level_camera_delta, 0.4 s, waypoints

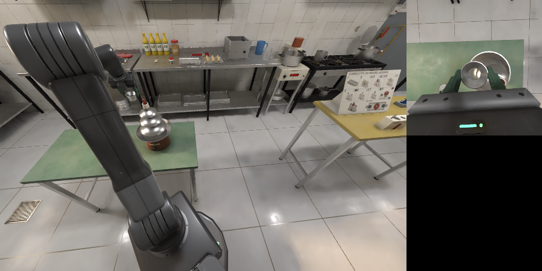R -400 386 683, -6 93 36, 99 0 17, 56. Base. Camera 1484, 0 72 69, 100 0 0

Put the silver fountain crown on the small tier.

R566475478500501499489 B500500500
